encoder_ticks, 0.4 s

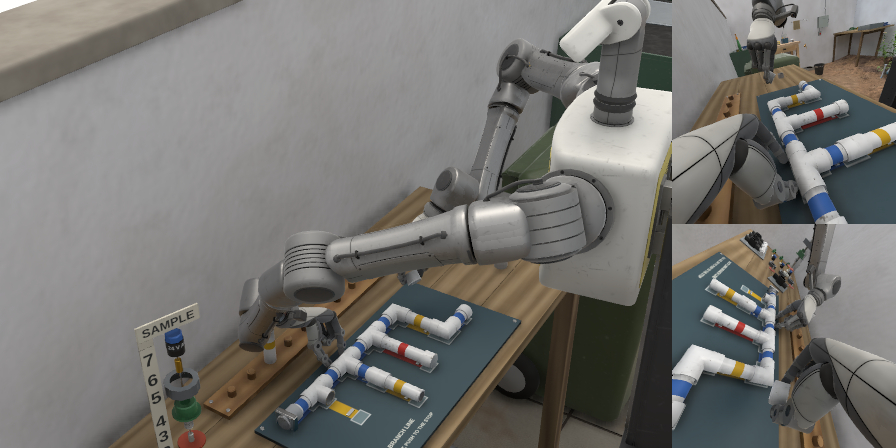R joints 62 64 -114 121 -8 -30 72, 471 -173 98, 12 -7 -99, 53 85 0, 16, tips 15 28 134, 16 72 135, 7 49 67, -11 47 60. L joints 70 27 -125 52 -8 57 82, 546 80 32, -40 6 -91, 14 99 0, 16, tips 15 -28 134, 16 -73 136, 7 -47 80, -11 -44 71. Torso joints 923. Base. Camera -135 1336 1245, 40 -75 -52, -89 -45 -4
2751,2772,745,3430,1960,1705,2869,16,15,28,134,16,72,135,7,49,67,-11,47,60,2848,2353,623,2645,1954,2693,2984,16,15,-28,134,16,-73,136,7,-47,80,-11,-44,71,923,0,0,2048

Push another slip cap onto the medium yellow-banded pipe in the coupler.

2793,2654,724,3428,2066,1756,2858,1,16,42,131,18,59,132,7,48,67,-11,47,60,2848,2353,623,2647,1953,2692,2984,16,14,-28,134,16,-73,136,7,-47,80,-11,-44,71,923,0,0,2048
